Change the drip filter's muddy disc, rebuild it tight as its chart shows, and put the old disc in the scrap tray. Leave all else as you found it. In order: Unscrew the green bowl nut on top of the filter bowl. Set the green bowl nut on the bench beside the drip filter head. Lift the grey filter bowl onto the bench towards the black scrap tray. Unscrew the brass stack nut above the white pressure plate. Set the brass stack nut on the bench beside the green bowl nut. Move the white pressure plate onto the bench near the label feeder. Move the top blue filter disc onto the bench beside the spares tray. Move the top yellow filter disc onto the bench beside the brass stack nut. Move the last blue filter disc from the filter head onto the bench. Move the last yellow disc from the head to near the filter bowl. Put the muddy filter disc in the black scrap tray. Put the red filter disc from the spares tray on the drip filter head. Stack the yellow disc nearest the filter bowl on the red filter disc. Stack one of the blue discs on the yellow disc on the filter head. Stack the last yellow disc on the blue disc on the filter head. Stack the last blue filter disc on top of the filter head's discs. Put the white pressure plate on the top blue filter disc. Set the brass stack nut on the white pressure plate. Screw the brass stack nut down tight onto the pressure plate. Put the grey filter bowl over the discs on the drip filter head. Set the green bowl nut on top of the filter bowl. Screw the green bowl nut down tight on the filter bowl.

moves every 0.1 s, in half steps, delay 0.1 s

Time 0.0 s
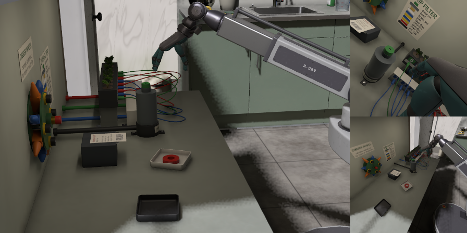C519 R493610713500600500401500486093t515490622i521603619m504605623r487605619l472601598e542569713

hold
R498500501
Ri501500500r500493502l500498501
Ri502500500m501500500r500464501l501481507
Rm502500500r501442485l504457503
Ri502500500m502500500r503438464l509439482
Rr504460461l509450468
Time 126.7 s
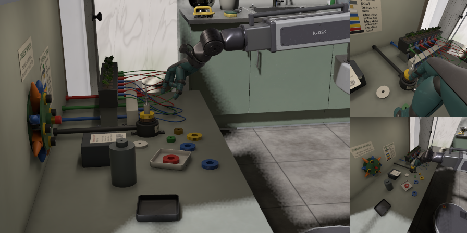C519 R491616662465590475447503584040t515507622i515588622m506536586r491531579l482532570e553572654

R431442592501494502500
R436458587501496502500
R444480577500496500500
R459512556
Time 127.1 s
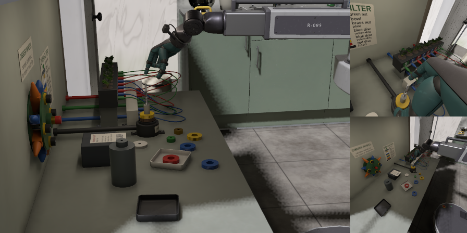C519 R477605681466590473443503582040t515507622i515588622m506537586r491531579l482532570e539562671

R473542536501498502500
R488570517
R496586506
R500592500
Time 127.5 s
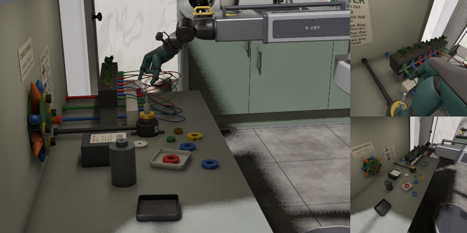C519 R472618688466590473441503581040t515507622i515588622m506537586r491531579l482532570e533572679

R500590500
R500586500
R500580500
R500564500
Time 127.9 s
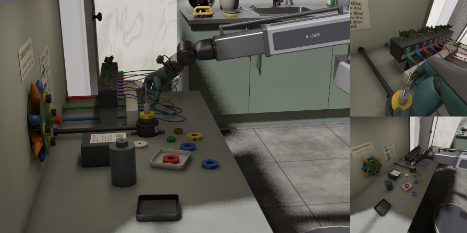C519 R472637687466590473442502581040t515507622i515588622m506537586r491531579l482532570e533588679

R500548500t500501500i500498500
R500532500t501504500i500495500
R500522500t501508500i500492500
Rt500510500i500490500
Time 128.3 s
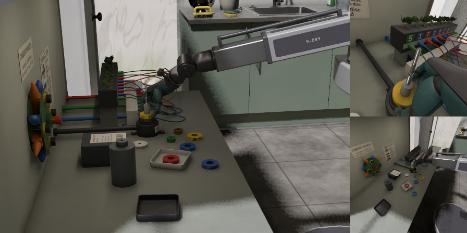C519 R472644687466590473442502581036t515509622i515585622m506537586r491531579l482532570e532594679

R498502501i500491500
Rt500502501i500498501
Rt501500500i501491500m500499499r500500498l501500499
Rt501508499i501484499m501498496r500499496l501499496
